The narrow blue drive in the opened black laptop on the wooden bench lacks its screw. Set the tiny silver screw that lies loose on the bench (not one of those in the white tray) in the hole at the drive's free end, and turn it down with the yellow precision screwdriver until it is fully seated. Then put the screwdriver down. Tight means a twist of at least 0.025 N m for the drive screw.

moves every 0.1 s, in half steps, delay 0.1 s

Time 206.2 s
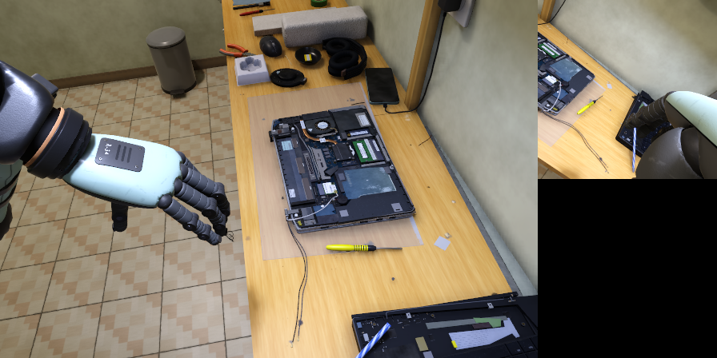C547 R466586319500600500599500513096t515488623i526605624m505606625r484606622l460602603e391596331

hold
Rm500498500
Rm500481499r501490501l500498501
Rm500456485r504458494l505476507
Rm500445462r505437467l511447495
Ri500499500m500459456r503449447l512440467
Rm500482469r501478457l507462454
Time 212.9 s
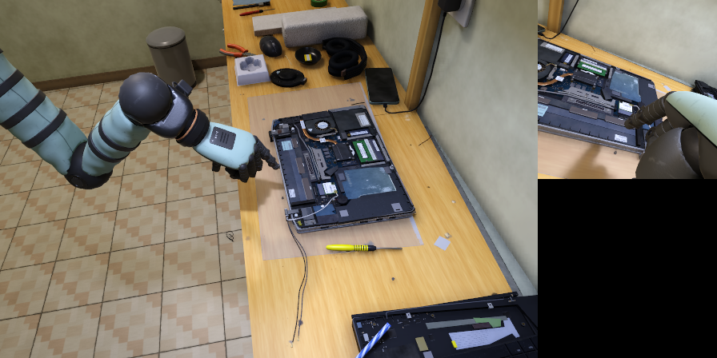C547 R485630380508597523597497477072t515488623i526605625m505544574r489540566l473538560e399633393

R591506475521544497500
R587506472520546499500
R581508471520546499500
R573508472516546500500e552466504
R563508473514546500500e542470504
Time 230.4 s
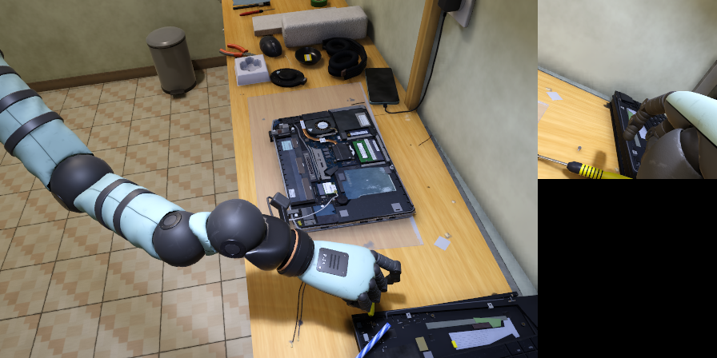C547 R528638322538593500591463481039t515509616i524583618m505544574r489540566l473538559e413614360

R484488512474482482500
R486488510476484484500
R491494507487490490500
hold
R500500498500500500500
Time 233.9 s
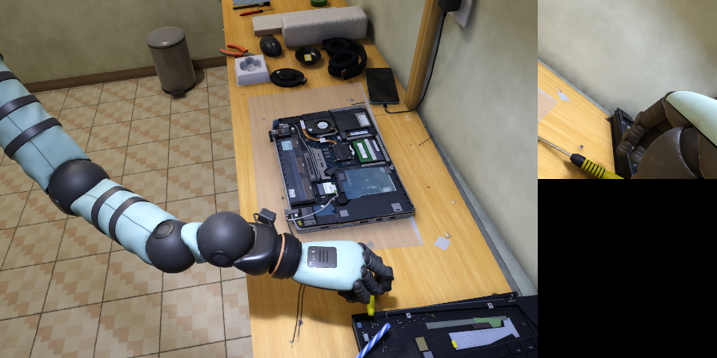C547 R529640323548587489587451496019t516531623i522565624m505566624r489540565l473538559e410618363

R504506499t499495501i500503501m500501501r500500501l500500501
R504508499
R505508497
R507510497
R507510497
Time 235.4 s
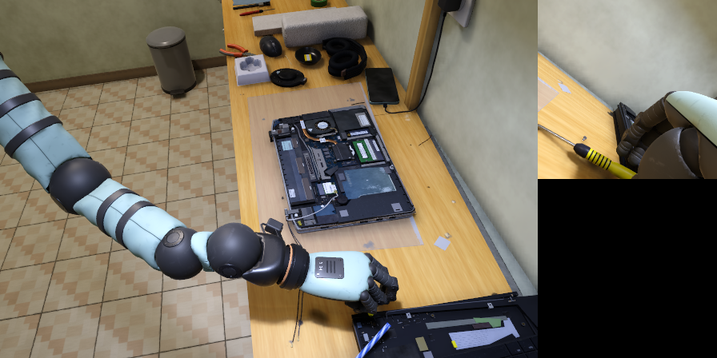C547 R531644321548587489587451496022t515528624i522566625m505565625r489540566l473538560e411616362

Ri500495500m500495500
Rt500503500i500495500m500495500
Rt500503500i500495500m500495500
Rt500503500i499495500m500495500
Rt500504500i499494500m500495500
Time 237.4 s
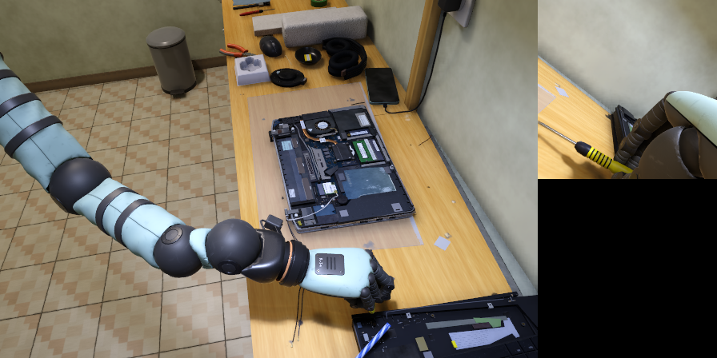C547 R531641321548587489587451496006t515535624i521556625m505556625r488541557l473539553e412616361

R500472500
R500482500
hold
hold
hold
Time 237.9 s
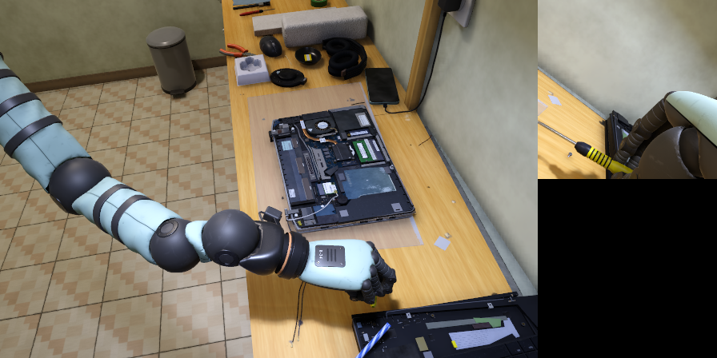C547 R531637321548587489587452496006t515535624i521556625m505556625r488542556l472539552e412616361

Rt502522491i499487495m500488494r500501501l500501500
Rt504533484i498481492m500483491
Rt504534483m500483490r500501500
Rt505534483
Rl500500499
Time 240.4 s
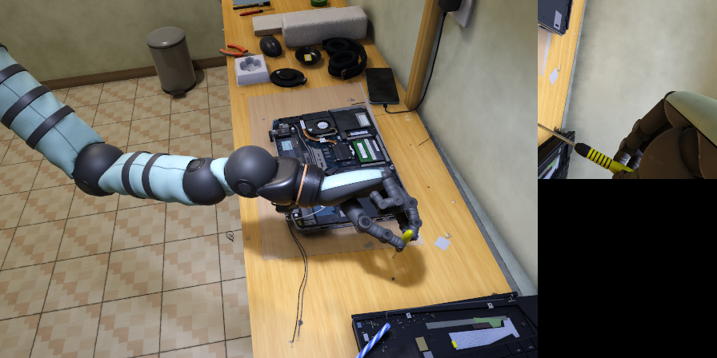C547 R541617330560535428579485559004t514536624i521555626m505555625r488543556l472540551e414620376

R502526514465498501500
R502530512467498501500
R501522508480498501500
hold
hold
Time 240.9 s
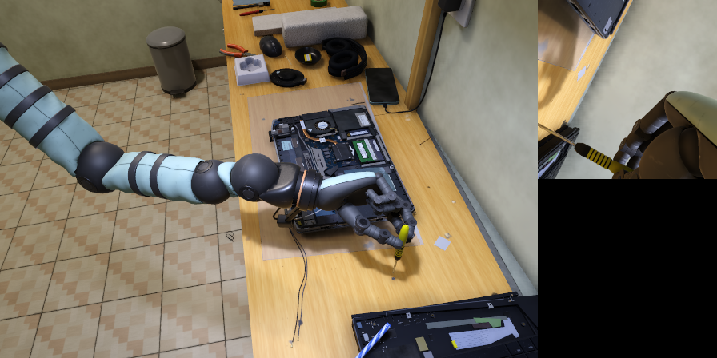C547 R541622333561519423578500562004t514536624i521555626m505555625r488543556l472540551e412623380

hold
R500506500t506533483i498481491m500483491
R502514498500500502500
R502516498
R502512498
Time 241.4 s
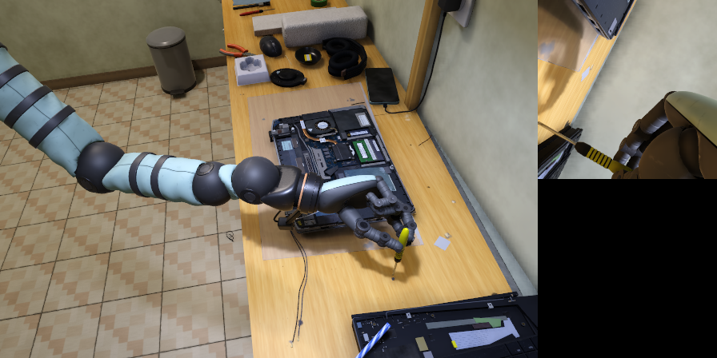C547 R542624332561520423578500562004t515536624i521556626m505555625r488543556l472540551e412623380

R502506498
R504502499
R505502497
R504502499
hold
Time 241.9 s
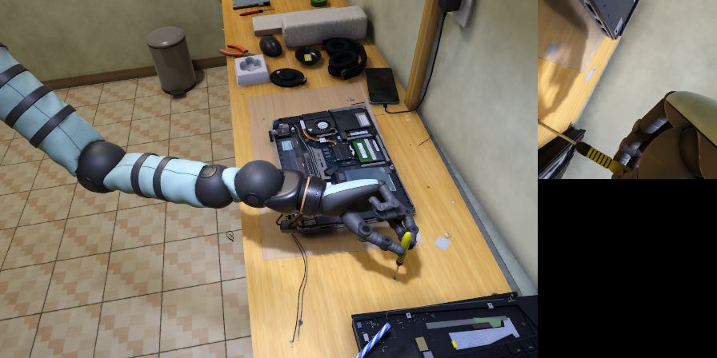C547 R543626332561520423578500562004t515536624i521556626m505555625r488543556l472540551e413622379

hold
hold
R500492500
R499482504
R503466523500496500500
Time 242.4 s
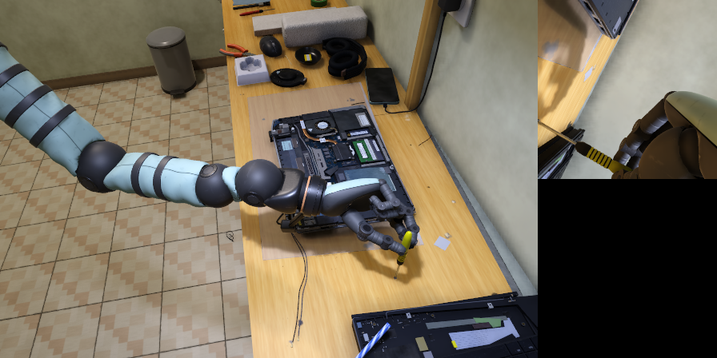C547 R543623332561520423578500562004t515536624i521556626m505555625r488543556l472540551e413622379

R508456546500492500500
R510460568500488500500
R508472584500486500500
R505484592500484500500
R505492594500484500500
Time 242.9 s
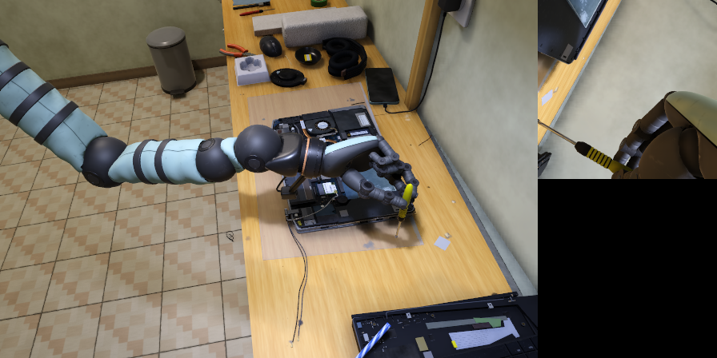C547 R545615352569520431570500571004t515536624i521556626m505555625r488543556l472540551e414623385

R503496593500484500500
R498500595500484500500
R494500594498482500500
R492500594498482500500
R489500591500484500500
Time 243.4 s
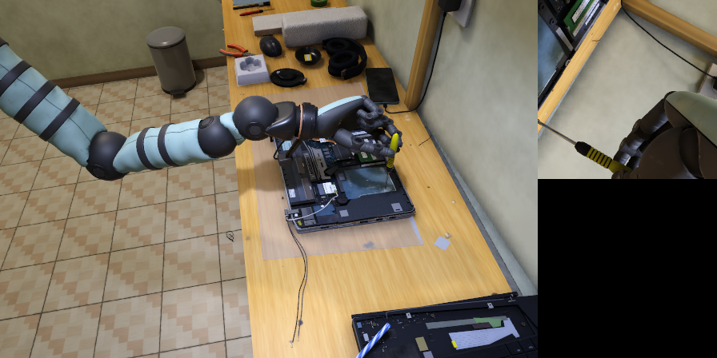C547 R545614378580519443558501581004t515536624i521556626m505555625r488543556l472540551e411626392

R485500593500484500500
R483500592500484502500
R481502590500482502500
R479500590500482500500
R475502589498484500500
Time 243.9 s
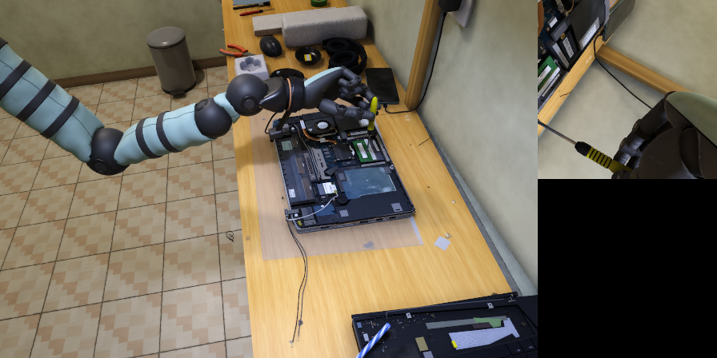C547 R540614404587520456545502589004t515536624i521556626m505555625r488543556l472540551e407629398

R471506591498484500500
R472510583500484500500
R481516548500490500500
R494518513
R500512500
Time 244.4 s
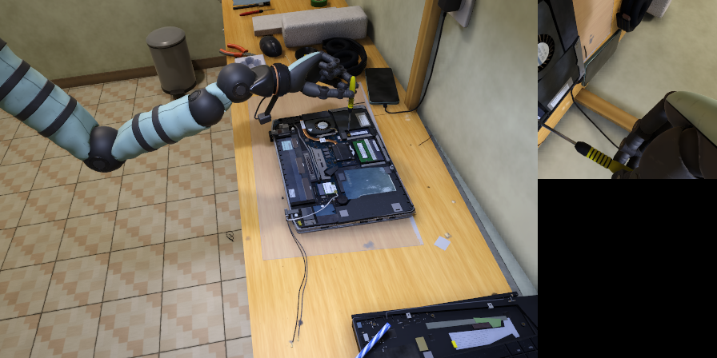C547 R534618421592519465535502593004t515536624i521556626m505555625r488543556l472540551e403631402

hold
hold
hold
hold
hold
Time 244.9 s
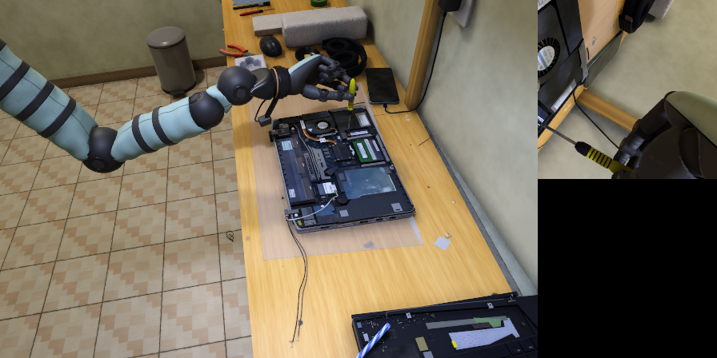C547 R535618421592519465535502594004t515536624i521556626m505555625r488543556l472540551e402631402

R502504500
R502510502
R502510502t505532484i498480490
R500508500
hold
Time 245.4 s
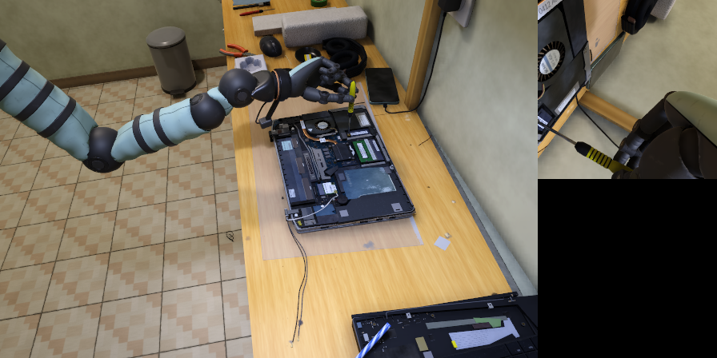C547 R535620421592519465535502593004t515536624i521555625m505555625r488543556l472540551e402631403

R500502500
hold
hold
R502500500
R504502501
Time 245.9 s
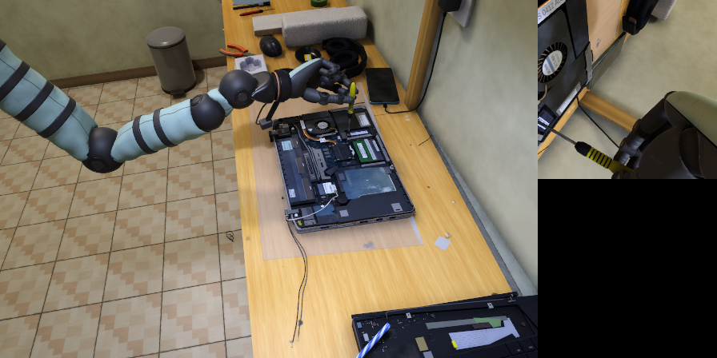C547 R535620421592519465535502594004t515536624i521555625m505555625r488543556l472540551e402631403

R504504501
hold
R500502500
R500502500
hold
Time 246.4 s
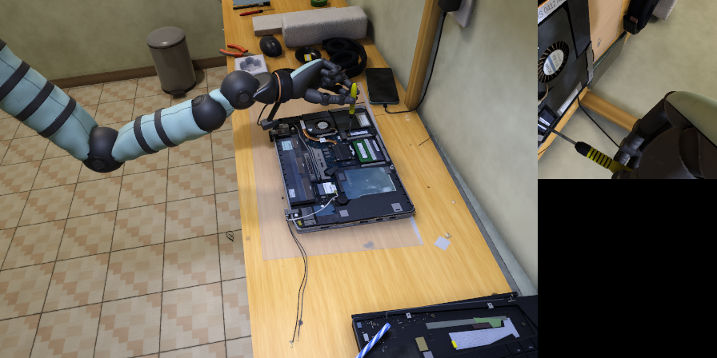C547 R536621421592519465535502594004t515536624i521555625m505555625r488543556l472540551e402631403

hold
hold
hold
R500500502500498500500
R498502502
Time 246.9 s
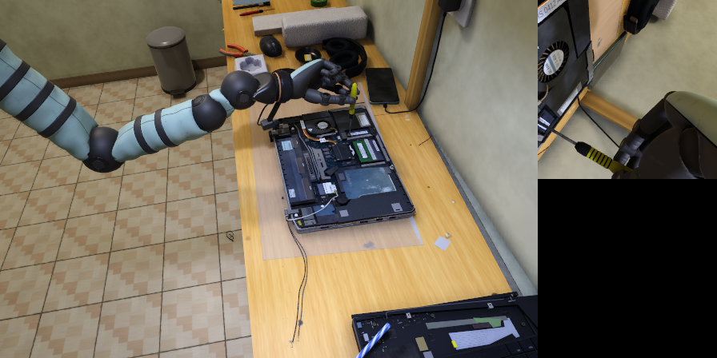C547 R536621422592519465535502594004t515536624i521555625m505555625r488543556l472540551e402631403

R498504502
hold
R498504500
hold
hold
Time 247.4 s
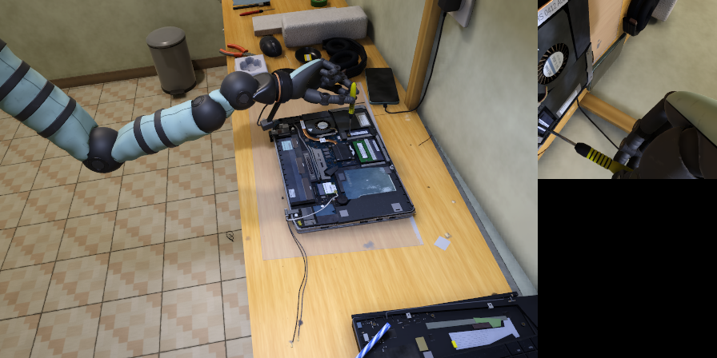C547 R535621422592519466535502594004t515536624i521555625m505555625r488543556l472540551e402632402

R502500502
R502498502
R502496502
hold
hold
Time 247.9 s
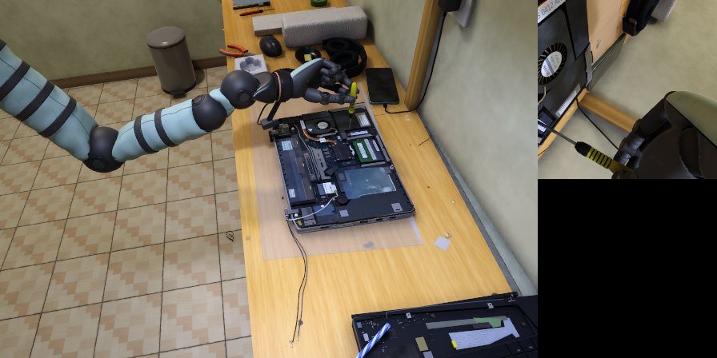C547 R536621422592519466535502594004t515536624i521555625m505555625r488543556l472540551e403631403

R500500500
hold
R500502498
R498502498500500498500
R498504498
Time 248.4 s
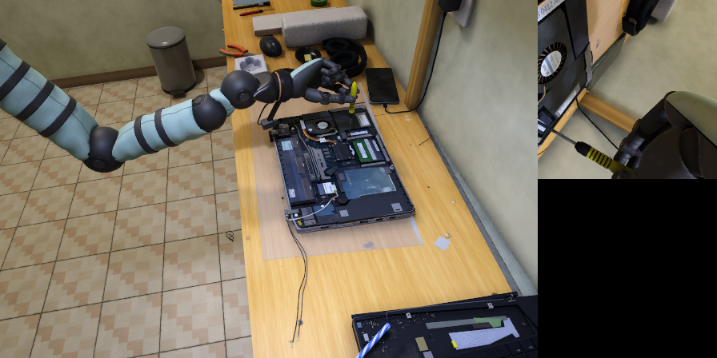C547 R535621422592519466535502594004t515536624i521555625m505555625r488543556l472540551e402631403

R498504500
R498504500
R498504500
hold
hold
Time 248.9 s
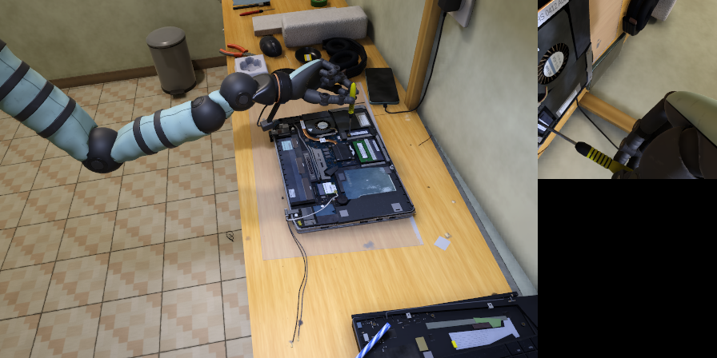C547 R535621422592518466535502594004t515536624i521555625m505555625r488543556l472540551e402632402

R498506500
R498510500500502500500
R500508502500516500500
R501508506500532502500
R501508510500538502500
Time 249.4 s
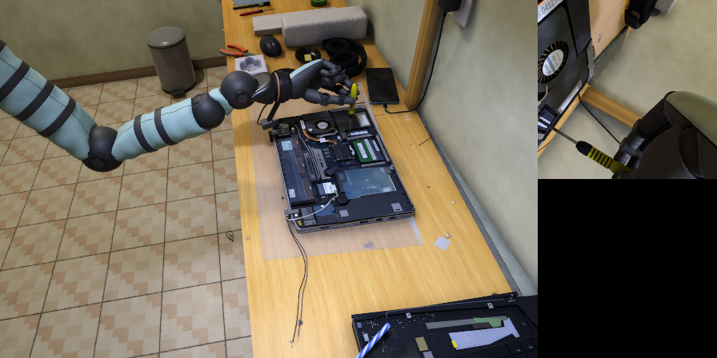C547 R536621422588518455545501589004t514536624i521555625m505555625r488543556l472540551e401632407

R501508506500540502500
R501508504500540502500
R501508506500540502500
R501510506498542502500
R501510504498542502500
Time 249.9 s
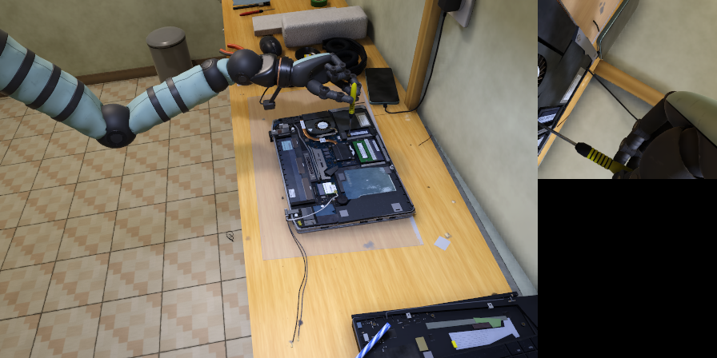C547 R536621422566518427574501567004t514536624i521555625m505555625r488543556l472540551e407626421

R501510504500540502500
R501510504500540502500
R501510504500536502500
R501508504501532504500
R498508500501526504500
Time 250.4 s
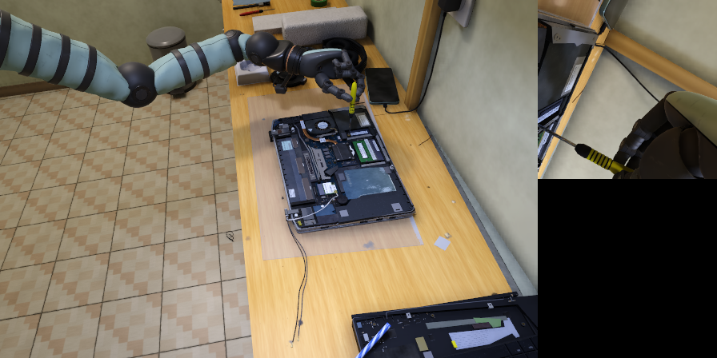C547 R537621423537518409592501538004t514536624i521555625m505555625r488543556l472540551e421608437

R496508499500514502500
hold
hold
hold
R498502498
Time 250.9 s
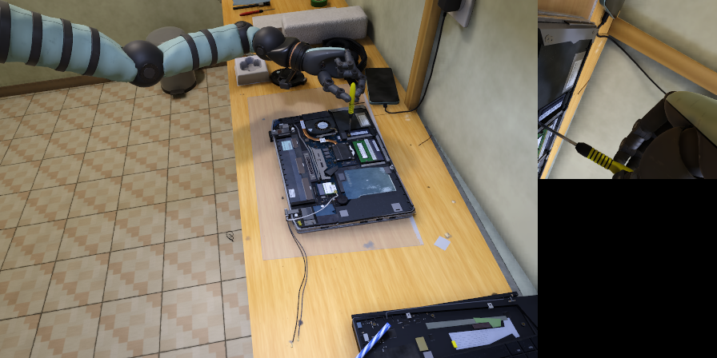C547 R536621423532518407595501533004t514536624i521555625m505555625r488543556l472540551e424603439

R500496498
R498496498500488502500
R496496497500476500500
R491500493500470500500
R494498497500468500500
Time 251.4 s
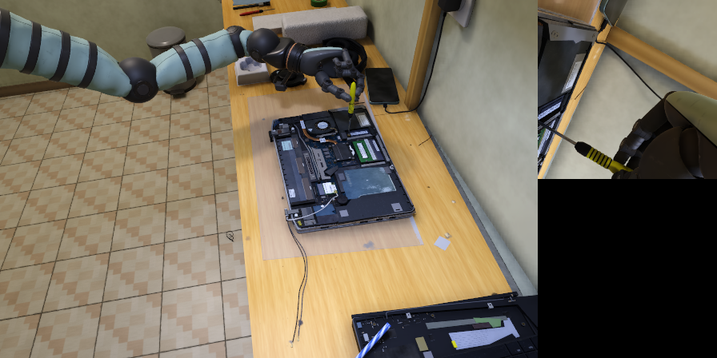C547 R536621422545518413589502546004t515536624i521555625m505555625r488543556l472540551e417614432

R496498497500466498500
R497500495500466498500
R495502493500466500500
R497500495500466500500
R497500495500466500500
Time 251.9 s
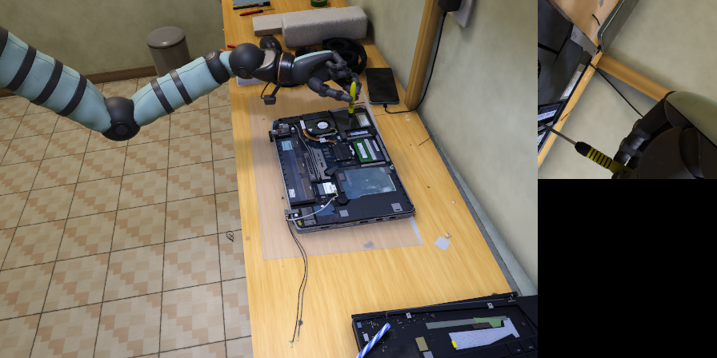C547 R536620422570518431570502572004t515536624i521555625m505555625r488543556l472540551e406627418

R497500495500466500500
R497500493500466500500
R497500493500468498500
R499502496502476500500
hold
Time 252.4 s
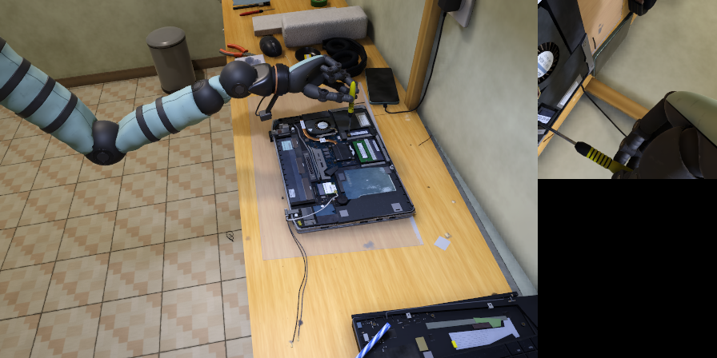C547 R535620422587518454547502588004t515536624i521555625m505555625r488543556l472540551e401632407

hold
hold
hold
hold
hold
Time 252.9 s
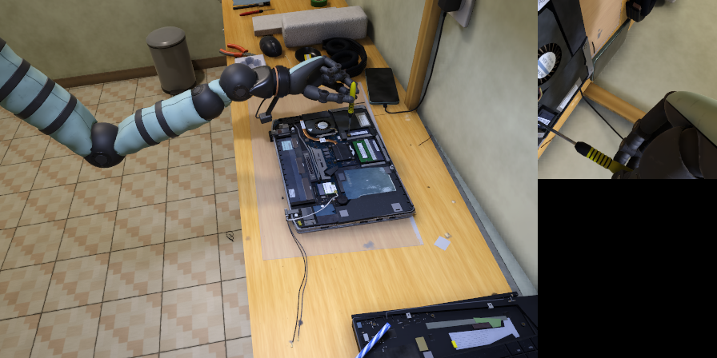C547 R535620422587519455546502589004t515536624i521555625m505555625r488543556l472540551e401632407

R500500498
hold
hold
hold
R500500498500484498500
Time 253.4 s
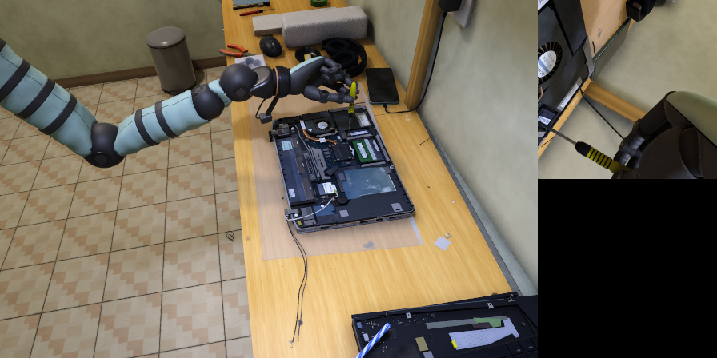C547 R535620422587519455546502589004t515536624i521555625m505555625r488543556l472540551e401632407

R501498496500468498500
R499500490500464500500
R499500494500462500500
R499502494500462500500
R499500492500462500500m500483490
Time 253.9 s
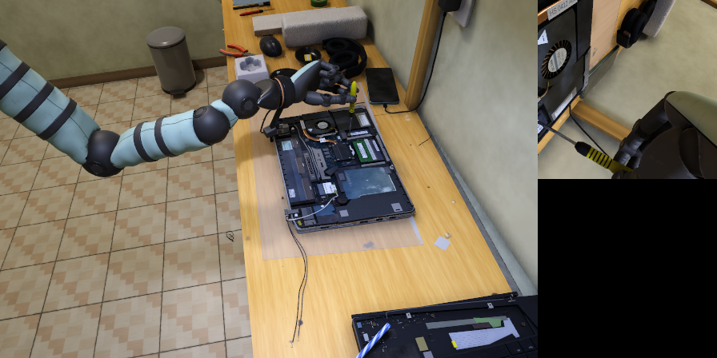C547 R535620421597517485515502599004t515536624i521555625m505555625r488543556l472540551e406629396

R499500492500460502500
R501500492500460502500
R501500492500462500500
R501500494500462500500
R501500494500464502500
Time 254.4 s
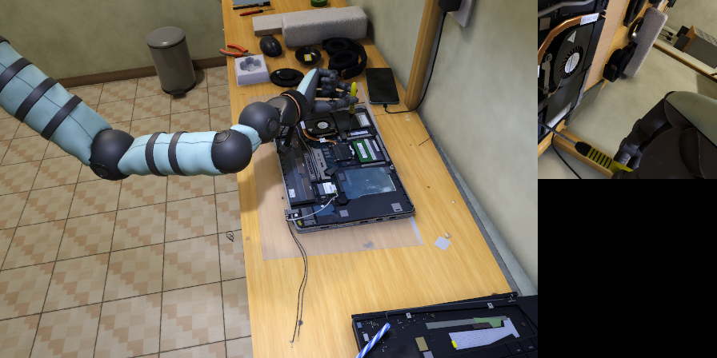C547 R535621421596518520480503598004t515536624i521555625m505555625r488543556l472540551e420617384

R503498492500466502500
R501498494502476500500
R500498498
R498502502500498502500
R500500502
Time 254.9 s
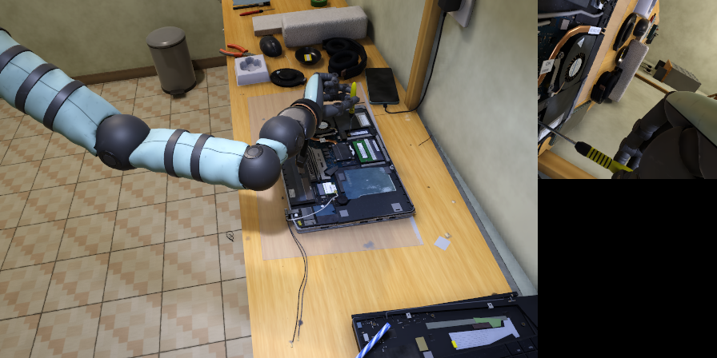C547 R535621421591518536463502593004t515536624i521555625m505555625r488543556l472540551e430606378

hold
hold
R500502500
R498504500
R498506500
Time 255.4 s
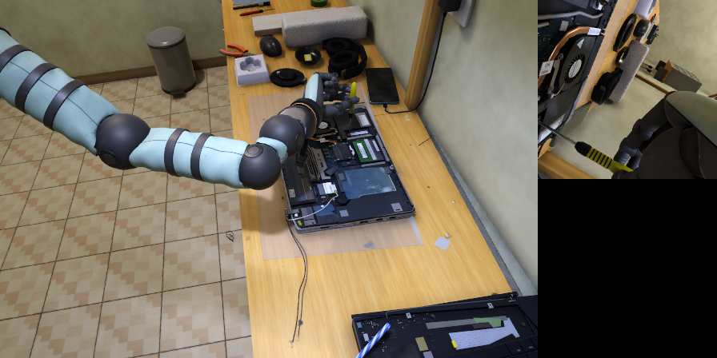C547 R535621421591518536463502593004t515536624i521555625m505555625r488543556l472540551e430606378

hold
hold
hold
R498506500
R496508499500502500500
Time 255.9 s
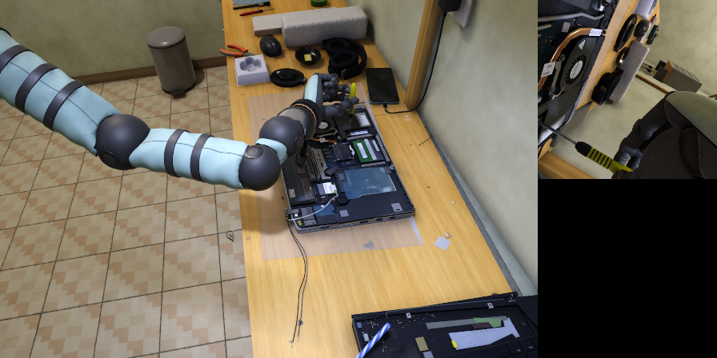C547 R535621421592518536463502593004t515536624i521555625m505555625r488543556l472540551e430606378

R496510501500514500500
R495510503500526502500
R495508509500532502500
R495508507500538500500
R495508507500540500500
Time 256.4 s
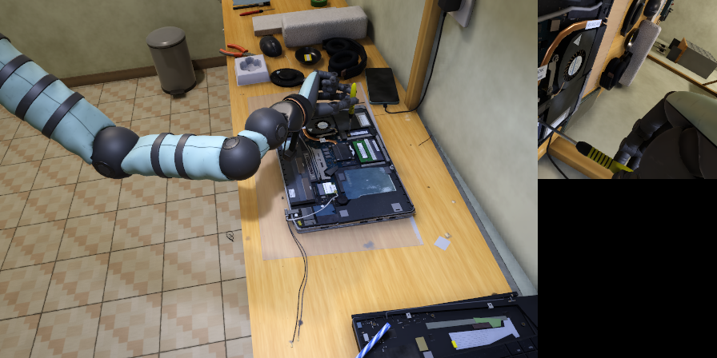C547 R535621421598518514486502599004t515536624i521555625m505555625r488543556l472540551e417621386

R495508509500540502500
R499508508500540502500
R497508508500540500500
R497508506500540500500
R497508508500540500500
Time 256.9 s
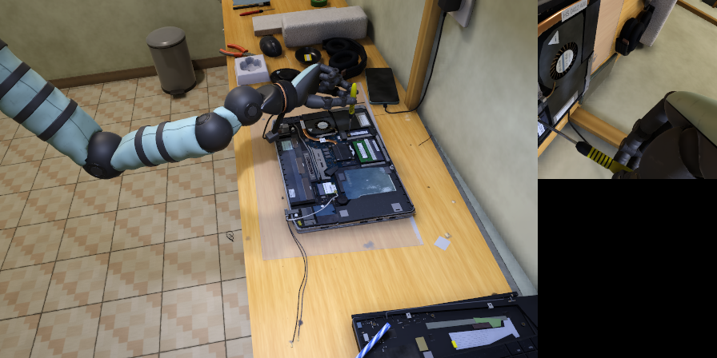C547 R535621421596518478522502597004t514536624i521555625m505555625r488543556l472540551e404630398

R499508506500540500500
R499508506500540502500
R501508506500540502500
R501506508500540502500
R501506506500540502500
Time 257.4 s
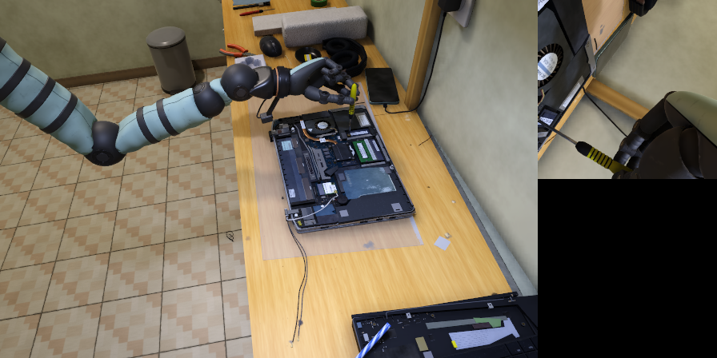C547 R536621422582518445555501583004t515536624i521555625m505555625r488543556l472540551e402631411

R501508506500540500500
R501508506498542500500
R501508506498542502500
R503508505500540502500
R504508503500540502500
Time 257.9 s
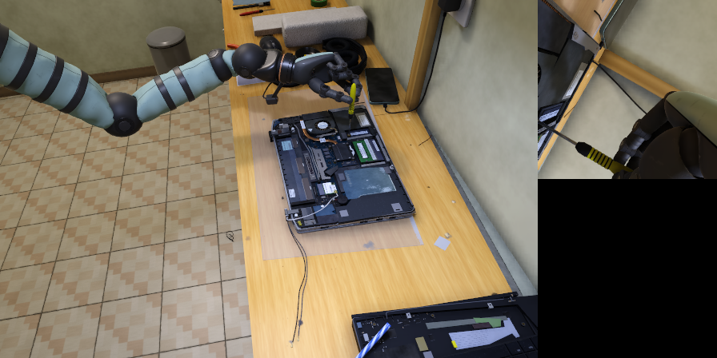C547 R536621422556518419582501557004t514536624i521555625m505555625r488543556l472540551e411621426

R502508502500538502500
R499508504500534502500
R500508502500530502500
R498506502500518502500
R496506499
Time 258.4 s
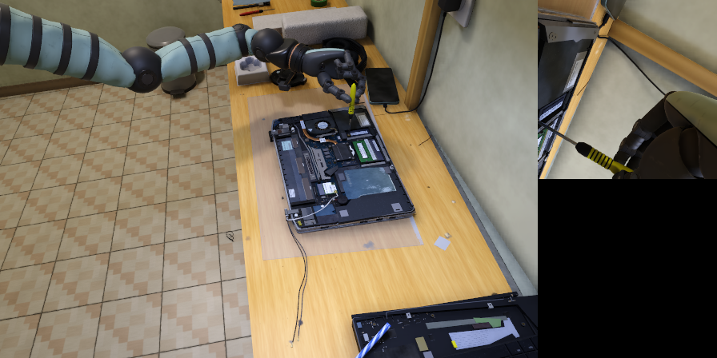C547 R536621422532517407594501533004t514536624i521555625m505555625r488543556l472540551e424604439

R494506497502502502500
hold
hold
R500500498
R502496498500498500500
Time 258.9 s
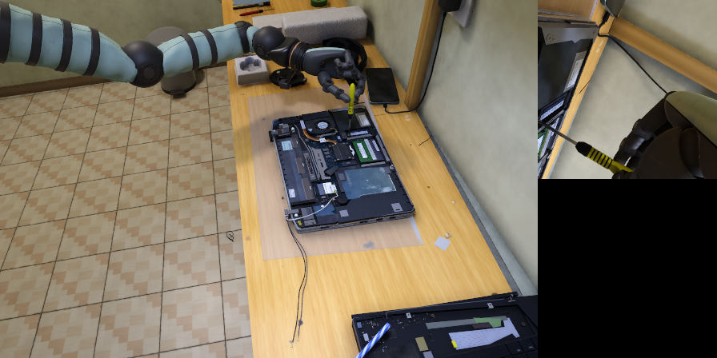C547 R536621422531518407595502532004t515536624i521555625m505555625r488543556l472540551e424603439

R500496498500488500500
R498496498500478500500
R495500495500470500500
R494500497500466500500
R492500497498462500500
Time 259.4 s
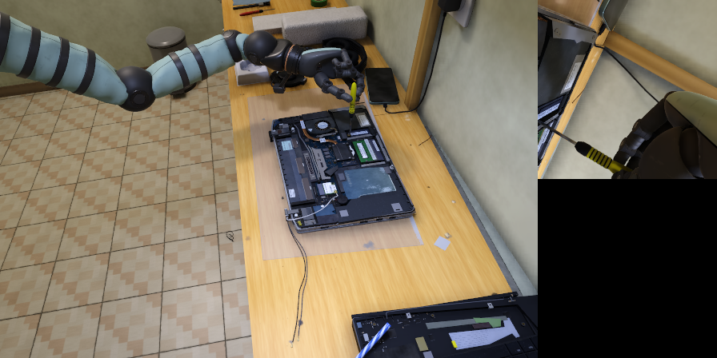C547 R536621422550519416586502552004t515536624i521555625m505555625r488543556l472540551e415618429

R494500497498460500500
R495500495500462500500
R497500493502462498500
R497500493500460498500
R495500493500460500500
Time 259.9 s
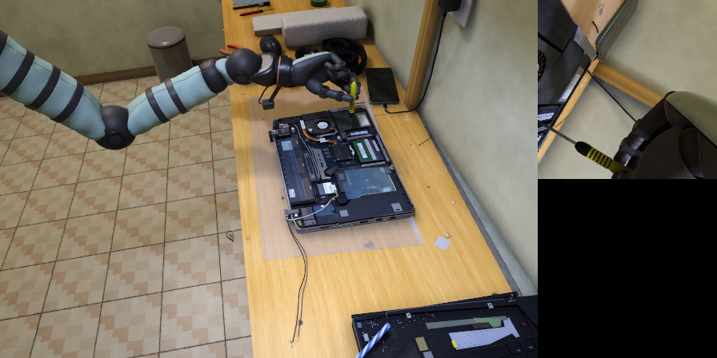C547 R536620422578518439561502579004t515536624i521555625m505555625r488543556l472540551e403630414

R497500495500460500500
R499502494500460500500
R499502492502462500500
R499502492502462500500
R501502494502460500500
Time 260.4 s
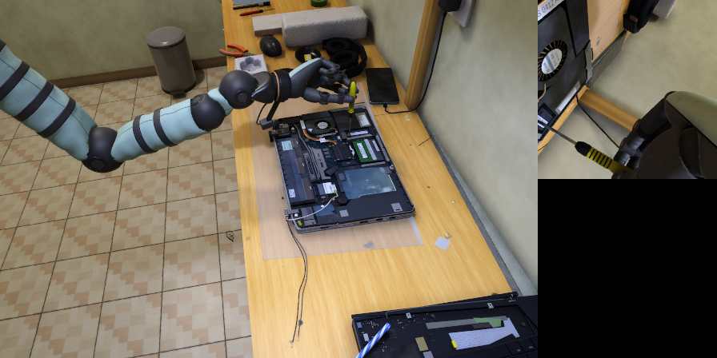C547 R535620422594517471529503596004t515536624i521555625m505555625r488543556l472540551e403631401

R501502492502460500500
R501500492502460500500
R503502492502460502500
R503500492500460502500
R503498492500460502500
